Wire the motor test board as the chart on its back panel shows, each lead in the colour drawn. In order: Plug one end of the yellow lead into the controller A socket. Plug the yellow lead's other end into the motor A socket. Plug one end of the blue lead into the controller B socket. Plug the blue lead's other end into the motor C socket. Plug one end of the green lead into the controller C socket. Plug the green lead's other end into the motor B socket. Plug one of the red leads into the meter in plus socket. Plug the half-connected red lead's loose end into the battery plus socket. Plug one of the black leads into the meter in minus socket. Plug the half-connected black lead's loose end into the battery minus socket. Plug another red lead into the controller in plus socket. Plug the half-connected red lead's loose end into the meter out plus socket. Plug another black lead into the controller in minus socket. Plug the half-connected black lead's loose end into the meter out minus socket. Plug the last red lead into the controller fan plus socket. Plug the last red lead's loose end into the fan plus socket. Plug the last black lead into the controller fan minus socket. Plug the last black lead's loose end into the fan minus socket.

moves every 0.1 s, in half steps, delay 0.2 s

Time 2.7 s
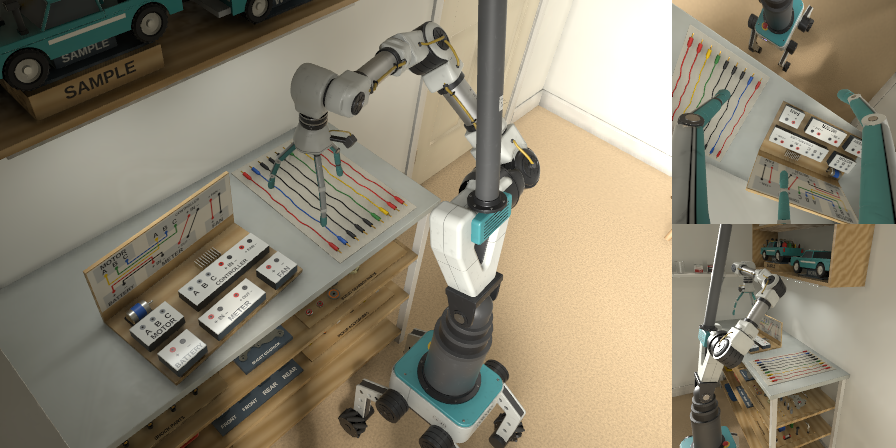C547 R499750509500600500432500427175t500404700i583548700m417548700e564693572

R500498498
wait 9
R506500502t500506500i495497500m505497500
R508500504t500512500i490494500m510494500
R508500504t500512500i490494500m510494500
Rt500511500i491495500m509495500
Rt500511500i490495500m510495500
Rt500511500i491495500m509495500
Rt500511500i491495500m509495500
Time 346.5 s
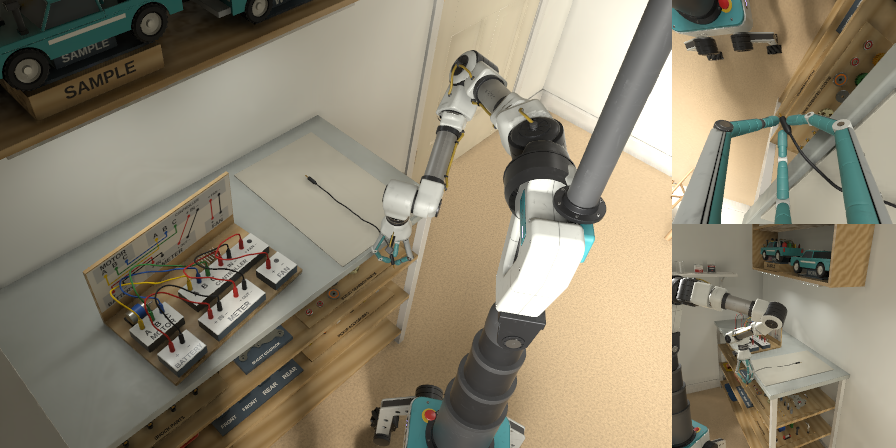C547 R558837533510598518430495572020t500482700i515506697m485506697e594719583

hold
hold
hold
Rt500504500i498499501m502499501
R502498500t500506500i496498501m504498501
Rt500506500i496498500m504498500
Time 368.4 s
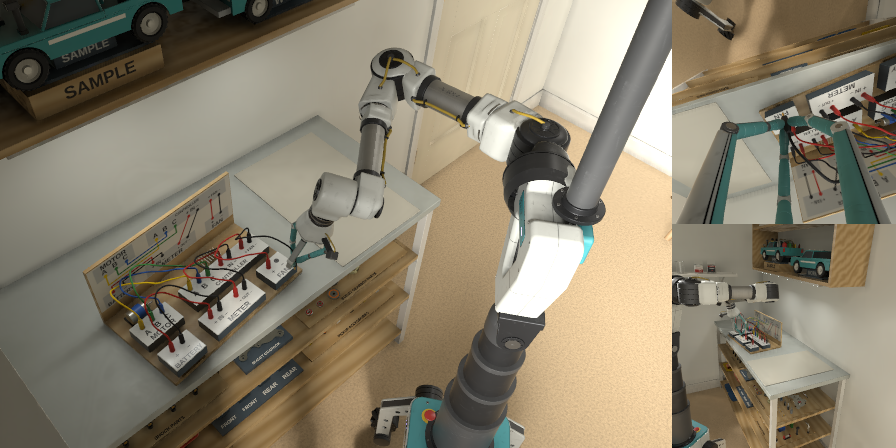C547 R488789495472595516404473495006t500495698i511506699m491505699e551701565

R462546563498482502500
R474556539
R483556521
R490542510
hold
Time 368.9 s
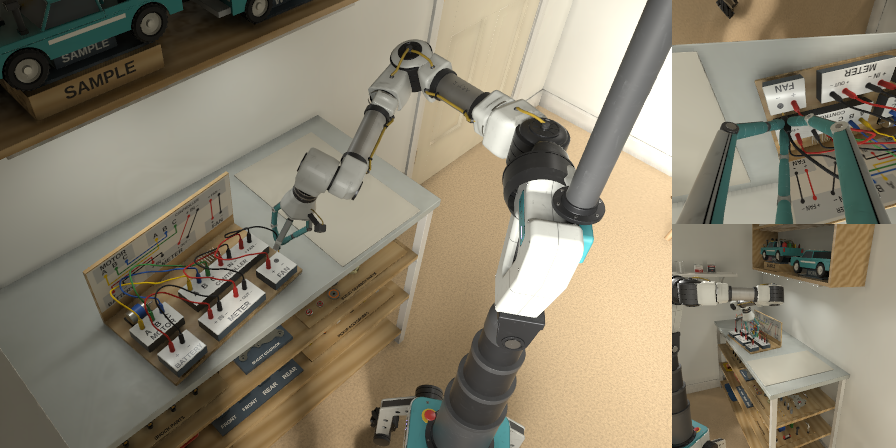C547 R479798511470595510406472481006t500495698i511506699m491505699e558705570

hold
hold
hold
Rt501509497m515495495
R502498498
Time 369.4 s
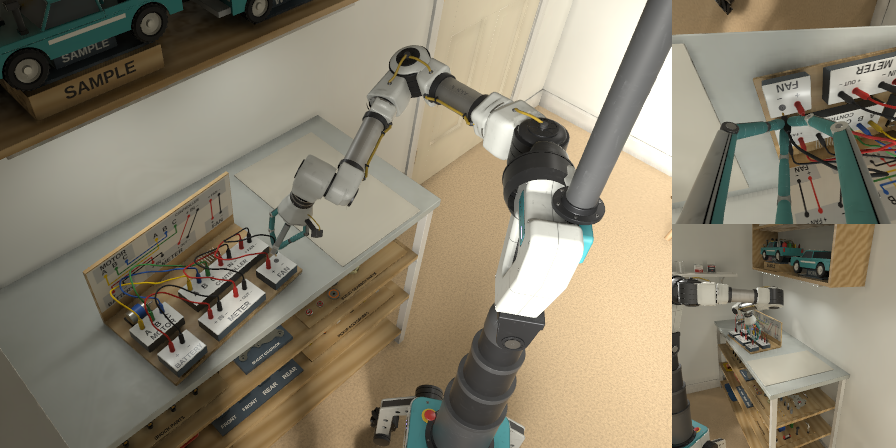C547 R478802512469595510406472481006t500495698i511506699m491505699e558707570

hold
hold
hold
R506504492t501509497i482492492m514494494
R510510488
R508514488502498502500
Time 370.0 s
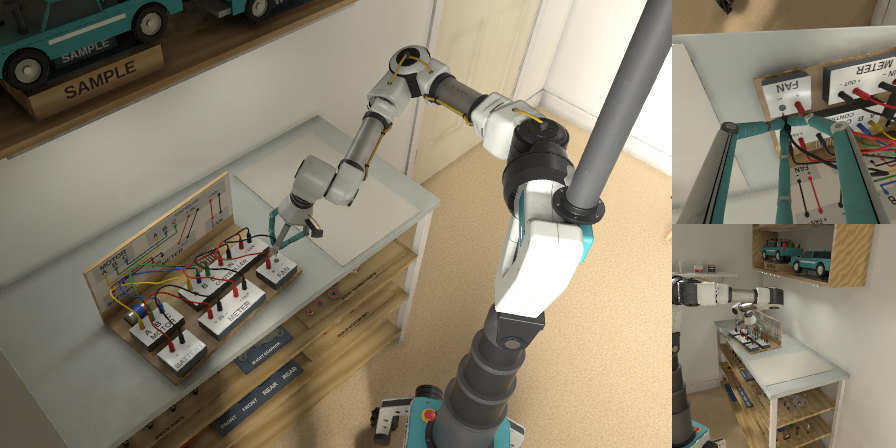C547 R478802512469595510406472481006t500495699i511506699m492506699e558707570

R502510494
R498508500
R496506502500500500500
R498508500
R500508498
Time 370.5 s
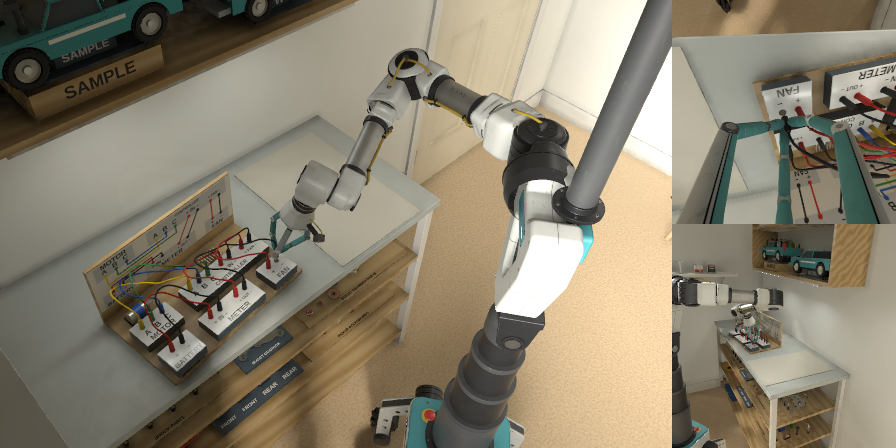C547 R478805511468594511406471480006t500495699i511507699m492505698e558709569

R502506498
hold
Rt501508497i482491492m513495495
hold
hold
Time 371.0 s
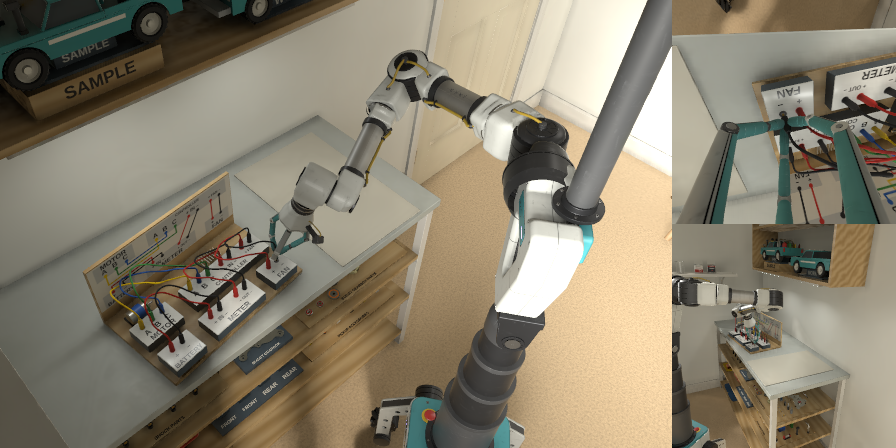C547 R478806511469594510406471480006t500495699i511507699m492506698e558710569

R500498500496500488500e492486496
R496498502493500476500
R494496502489500468500
R494498500489500464500
R494498500487500463500
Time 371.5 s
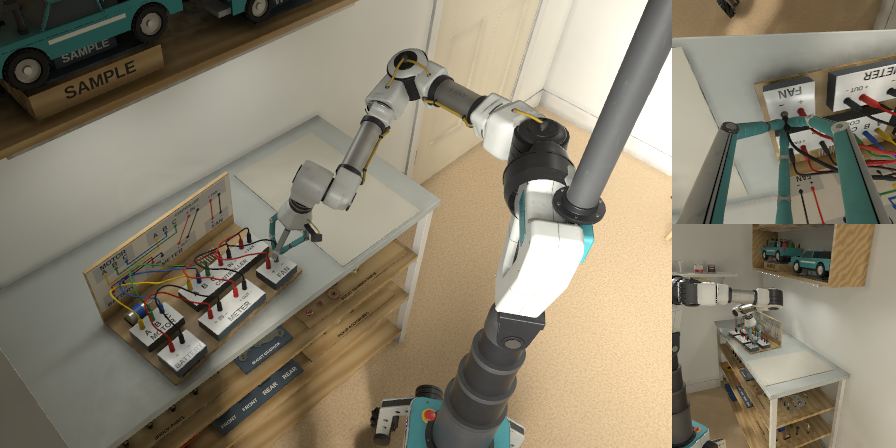C547 R478806512476597508404478481006t500495699i510507699m491505698e555707568

R494498500489500466500
R496502498491500476500
R500508496
R504512498
R506514498t501508497i483489493m514497496e498502498
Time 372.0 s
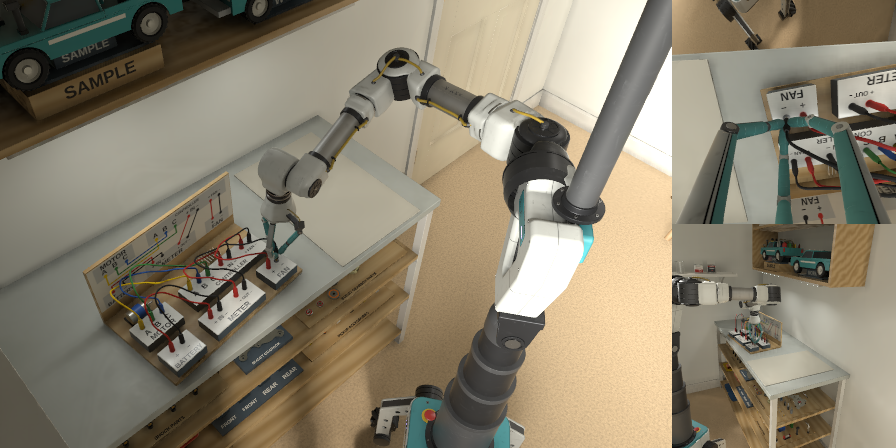C547 R478807511499600500402499482005t500495699i510507698m491505698e549705563

R504512498
hold
hold
Rt501507497i480490491
hold
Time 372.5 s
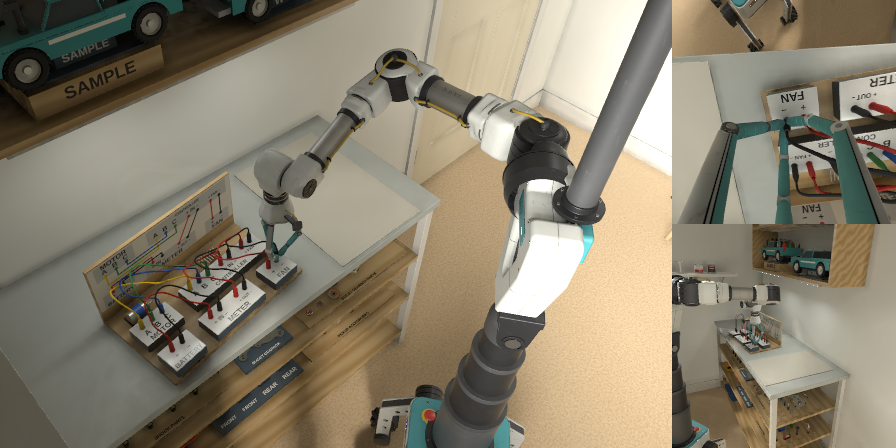C547 R478808511500600499402500482004t500495698i510505698m491505698e549705562

Rt501507498i480492492
R504506498t501513495i474488488m522492491
R504512498t501514494i472487487m524491490
R504516496t501514494
R504520496t501514495m524491490
R504524496t501513495i471488487
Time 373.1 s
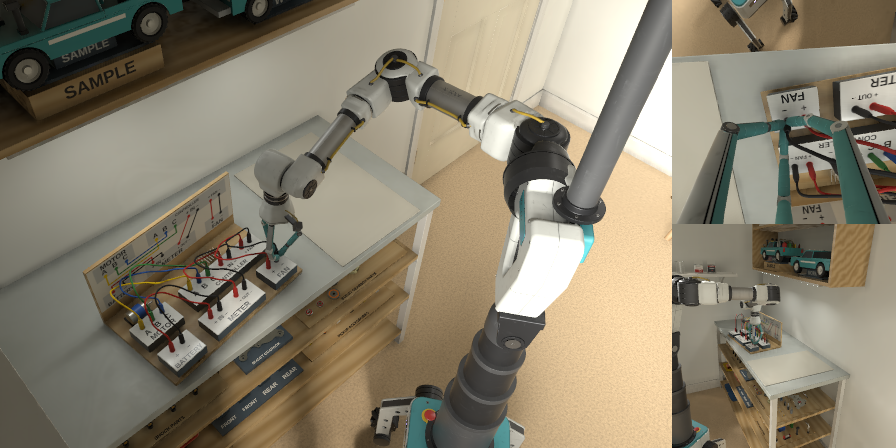C547 R478809511500600500402500482003t500496698i510505698m492505698e549705562

R504528498t501513495
R504524498t501513495i471488486
Rt500516493i477488490m522487490
hold
hold
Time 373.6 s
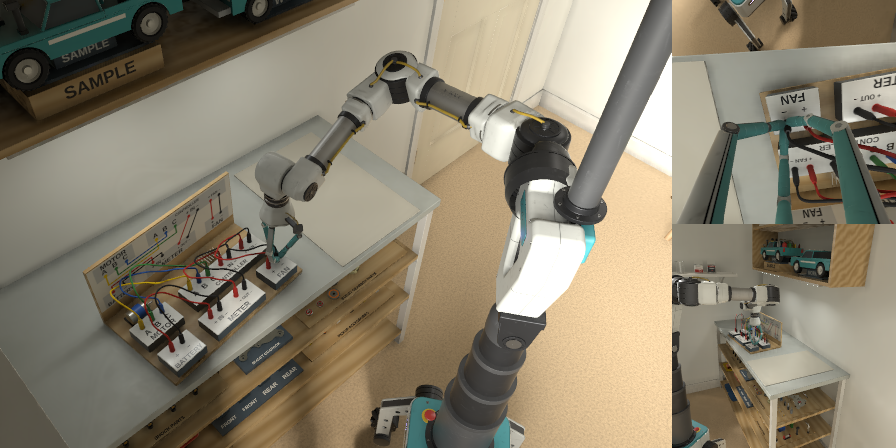C547 R478810511499600500402499482002t500497697i510504697m492505697e548706562

Rt500514494
Ri479492491m521490491
Rt500493503i500504503m500502503
R500496498t500487503i505507503m495505503
R502484498t500483502i509509502m490508502
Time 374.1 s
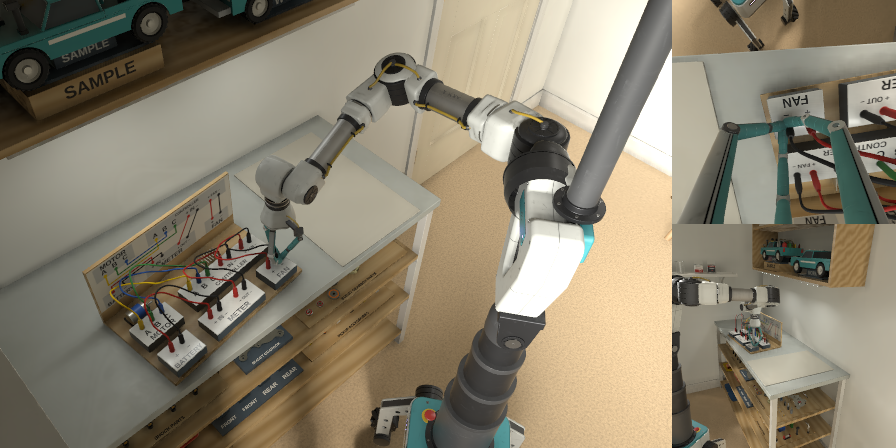C547 R479813511500600500402500482000t500498697i508501697m493502697e548707562

R510468498500500498500t500482501i513511501m485512501
R522444495t500487500i511508500m487509500
R542428490t500494500i506503500m494504500
R571424483500502500500t500499500i501500500e543464538
R593426478500506500500m501499500e548462540
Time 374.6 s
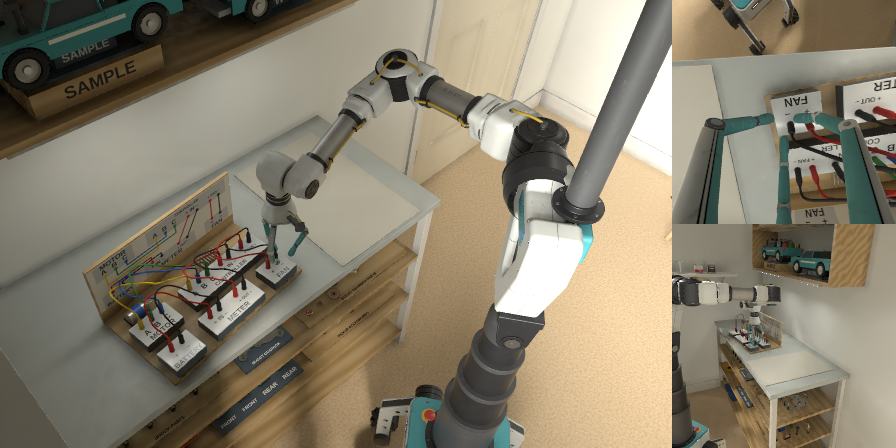C547 R482805511501600499402501482038t500475699i522513699m477513699e551704564

R593418478500516500500m501499500
R581408481500526500500
R557400488500536500500
R540398492502542498500
R530402493502544498500
